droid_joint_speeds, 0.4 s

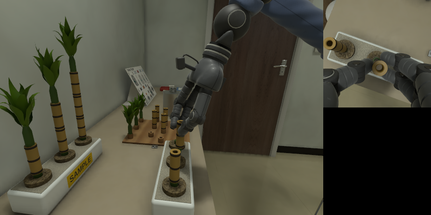R joints 124 7 -112 98 -61 9 -106, 806 167 173, 37 11 -92, 31 -95 1, 11, tips 0 -17 176, 15 14 177, -15 19 178. Torso joints 464. Base. Camera 796 566 344, 15 -94 -29, -99 -16 1

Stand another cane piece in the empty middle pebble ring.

[-0.03, -0.04, -0.03, -0.07, 0.01, 0.02, -0.04, 1.00, 0.000, 0.000, 0.000, 0.000, 0.000, 0.000, 0.000, 0.000, 0.000, 0.000, 0.000, 0.000, 0.000]
